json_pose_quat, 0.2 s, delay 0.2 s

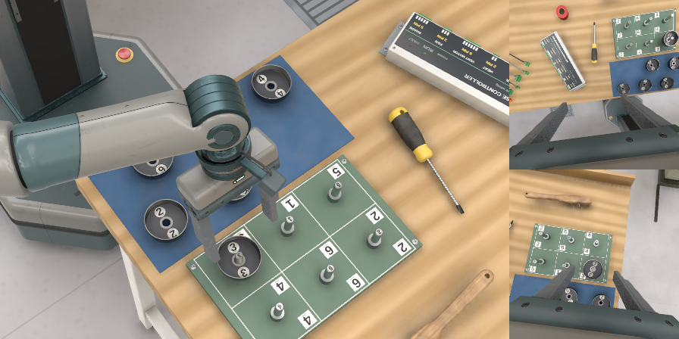R 713 -56 163, 26 0 -97, 0 -100 0, 92. L 541 354 320, 0 0 -100, 0 -100 0, 128. Camera 1002 -338 1242, -30 30 -91, 61 79 6
{"right": {"position": [0.713, -0.056, 0.163], "rotation": [0.000, -0.991, 0.001, -0.131], "gripper": 0.092}, "left": {"position": [0.541, 0.354, 0.320], "rotation": [0.001, 1.000, 0.000, -0.002], "gripper": 0.128}}

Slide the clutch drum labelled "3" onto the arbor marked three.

{"done": true}
